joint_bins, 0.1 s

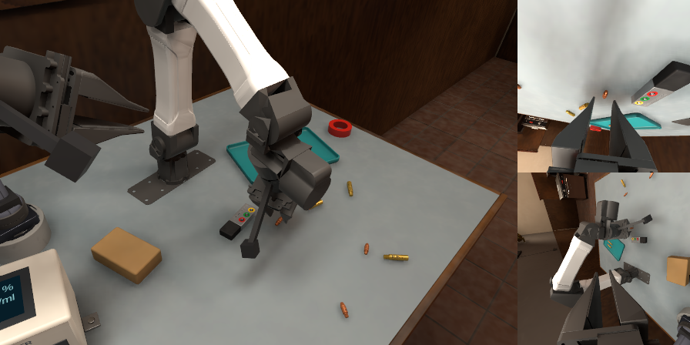R joints 52 -6 91 41 59 -117, 286 81 325, 1 87 -50, 11 -50 -86, 19. L joints 7 6 121 62 121 107, 319 323 28, -7 53 -84, -99 -14 0, 30. Camera 584 -111 527, -46 64 -62, 79 62 5

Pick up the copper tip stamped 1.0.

128 128 128 128 128 128 63 128 128 128 128 128 128 102
